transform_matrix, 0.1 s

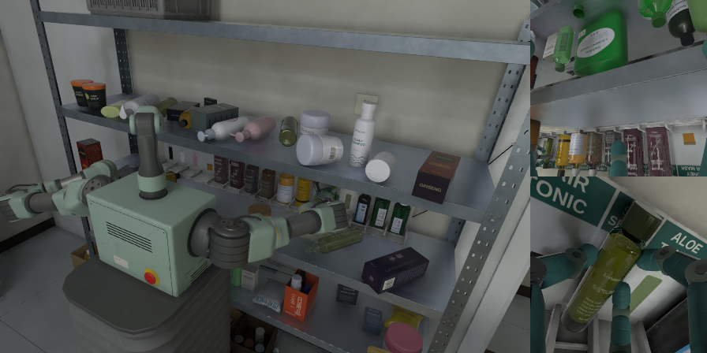R 805 -284 1085, 99 -15 -1, -15 -99 0, 35, tips 0 -29 147, 20 14 145, -19 14 145. L 326 395 1026, 46 -25 -85, 2 96 -27, 142, tips 0 82 147, 71 -41 147, -71 -41 147. Base. Camera -487 -551 1766, 81 39 -44, 45 -89 5
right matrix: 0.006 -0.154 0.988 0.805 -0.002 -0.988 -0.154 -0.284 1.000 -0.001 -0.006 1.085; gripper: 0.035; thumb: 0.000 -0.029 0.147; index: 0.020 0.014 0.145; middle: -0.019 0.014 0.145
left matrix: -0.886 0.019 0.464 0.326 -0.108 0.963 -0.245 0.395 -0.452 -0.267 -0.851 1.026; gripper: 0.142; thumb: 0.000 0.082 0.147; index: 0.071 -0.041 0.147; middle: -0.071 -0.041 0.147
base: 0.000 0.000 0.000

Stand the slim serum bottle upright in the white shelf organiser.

right matrix: 0.006 -0.171 0.985 0.804 0.011 -0.985 -0.171 -0.284 1.000 0.012 -0.004 1.081; gripper: 0.021; thumb: 0.000 -0.019 0.143; index: 0.016 0.007 0.143; middle: -0.015 0.008 0.142
left matrix: -0.885 0.019 0.464 0.326 -0.107 0.964 -0.245 0.395 -0.452 -0.267 -0.851 1.026
